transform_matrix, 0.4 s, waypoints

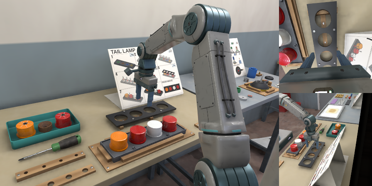R 573 -149 941, 1 0 -100, 100 0 1, 75. Base. Camera -117 388 1351, 74 -55 -40, -57 -82 6
matrix: 0.000 1.000 0.009 0.573 1.000 0.001 -0.005 -0.149 -0.005 0.009 -1.000 0.941; gripper: 0.075
base: 0.000 0.000 0.000

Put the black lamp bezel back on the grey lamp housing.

matrix: -0.001 1.000 0.009 0.574 1.000 0.001 -0.004 -0.149 -0.004 0.009 -1.000 0.888; gripper: 0.110
